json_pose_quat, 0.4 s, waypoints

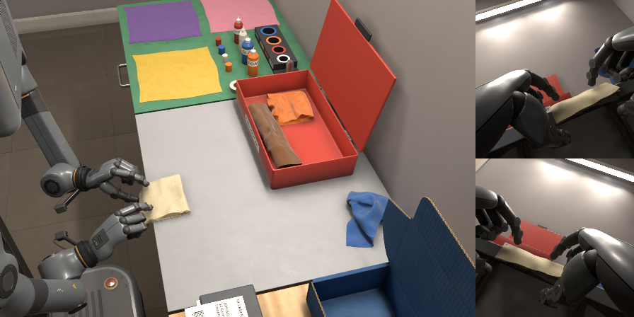R 296 -74 -8, 84 33 -43, 46 -2 89, 35, tips 16 11 123, 27 81 125, 6 44 75, -13 40 67. L 300 27 -9, 80 -41 -44, -47 2 -88, 36, tips 17 -11 124, 27 -82 125, 6 -44 75, -13 -40 66. Base. Camera 300 -844 971, 20 67 -72, 96 -28 1
{"right": {"position": [0.296, -0.074, -0.008], "rotation": [0.256, 0.540, 0.651, 0.468], "gripper": 0.035, "thumb": [0.016, 0.011, 0.123], "index": [0.027, 0.081, 0.125], "middle": [0.006, 0.044, 0.075], "ring": [-0.013, 0.040, 0.067]}, "left": {"position": [0.300, 0.027, -0.009], "rotation": [0.230, -0.512, 0.675, -0.478], "gripper": 0.036, "thumb": [0.017, -0.011, 0.124], "index": [0.027, -0.082, 0.125], "middle": [0.006, -0.044, 0.075], "ring": [-0.013, -0.040, 0.066]}, "base": [0.000, 0.000, 0.000]}

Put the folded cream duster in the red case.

{"right": {"position": [0.318, -0.075, -0.007], "rotation": [0.255, 0.540, 0.652, 0.468], "gripper": 0.036, "thumb": [0.017, 0.011, 0.123], "index": [0.026, 0.082, 0.125], "ring": [-0.013, 0.040, 0.066]}, "left": {"position": [0.321, 0.027, -0.007], "thumb": [0.017, -0.010, 0.124], "middle": [0.006, -0.043, 0.074]}}
